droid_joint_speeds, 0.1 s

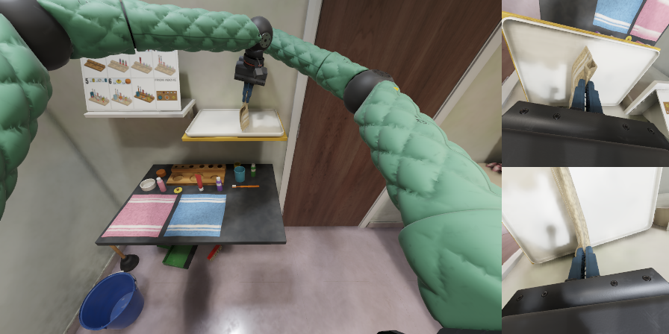R joints 101 21 -82 55 -82 95 -136, 1027 -125 512, 8 20 -98, 14 97 21, 4. L joints 117 12 -102 82 100 -92 58, 843 -99 512, 24 17 -96, 14 97 21, 4. Torso joints 736. Base. Head -9 37. Camera 154 -15 708, 78 -12 -61, -15 -99 0

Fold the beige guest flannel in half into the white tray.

[0.00, 0.00, 0.00, 0.01, 0.00, 0.00, 0.01, 1.00, 0.00, 0.00, 0.00, 0.01, 0.00, 0.00, 0.00, 1.00, 0.000, 0.000, 0.000, 0.00, 0.00, 0.00]
